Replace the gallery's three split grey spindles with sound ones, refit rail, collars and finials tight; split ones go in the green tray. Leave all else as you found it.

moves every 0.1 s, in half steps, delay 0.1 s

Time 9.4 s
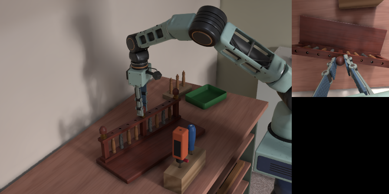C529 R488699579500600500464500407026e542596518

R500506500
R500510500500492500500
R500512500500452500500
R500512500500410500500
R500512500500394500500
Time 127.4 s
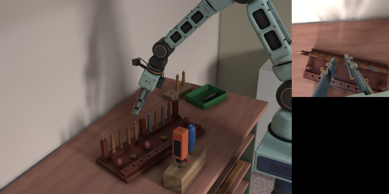C529 R486695578461592511526500597030e575574545

R522502522499428506500
R523500525498426508500
R526500527497420510500
R531504527495414509500
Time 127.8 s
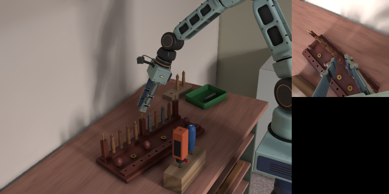C529 R490696582457589488473500596030e586580565

R523520520496434507500
R512536512497462505500
R503528502499484502500
R502512501
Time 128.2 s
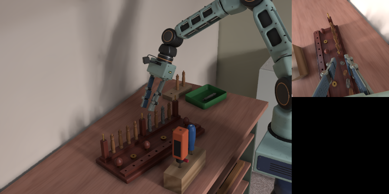C529 R495700587463587466431499572030e591594582

hold
R500500500500500500500
R500500500
R500502500
R500516500
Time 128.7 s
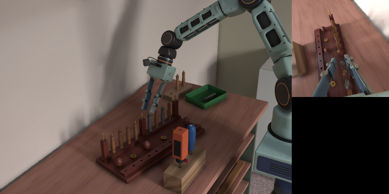C529 R495701587464587465429499571030e591595583

R500534500
R500542500
R500542500
R500536500
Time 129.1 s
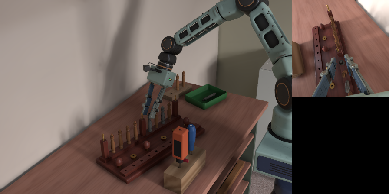C529 R495708587464587465429500571030e589598585

R500530500
R500518500
R500506500
hold
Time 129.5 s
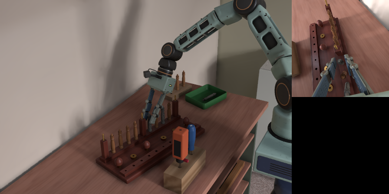C529 R495714587464587465429499571030e588602587

R500500500500500500477
R500500500
hold
hold
hold
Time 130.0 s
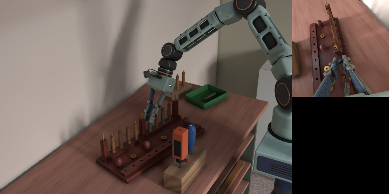C529 R496714587464587465429499571015e588602587

hold
hold
hold
hold
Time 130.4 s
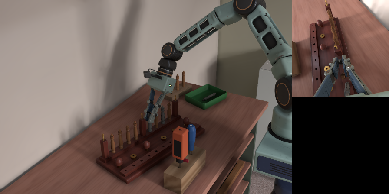C529 R496714587464587465429499571014e588602587

hold
R500490500
R500484500
R500476500
R500474500
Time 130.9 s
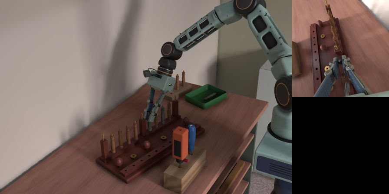C529 R496712587465587465429500571014e588601587

R501478503
hold
hold
R501506498
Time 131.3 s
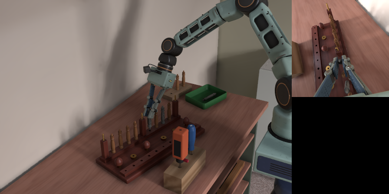C529 R495709587464587465429499571014e589599586

R501504498
R500498500
R500474500
R500450500
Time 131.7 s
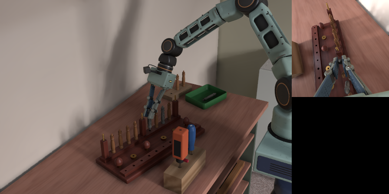C529 R495708587464587465429499571014e589599586

R502428501
R500418500
R500414500
R503414502501500498500
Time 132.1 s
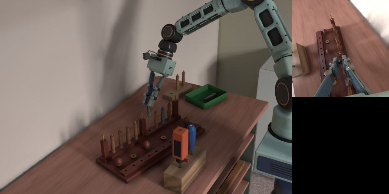C529 R496692587464587465430499571014e592592581

R515422518507500492500
R529438538513500486500
R547476562520502477500
R563512583527502469500
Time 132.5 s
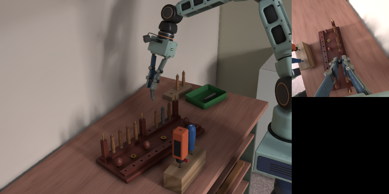C529 R500677593470591472430499571014e594584573

R567532588531502467500
R567536588534502466500
R569538589534502466500
R567538588534502466500
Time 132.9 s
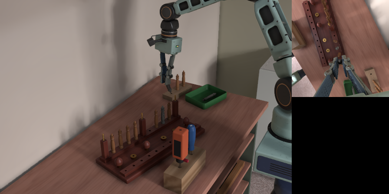C529 R515683612494600494431500572014e589583570

R569540589532502465500
R567538588532502465500
R567536588534502466500
R567536588534502466500
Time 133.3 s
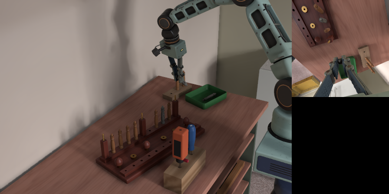C529 R530691631519597517432500574014e582586570

R568538586531502467500
R568538586531502467500e459544518
R564542581531500467500e457552521
R557548573527500469500
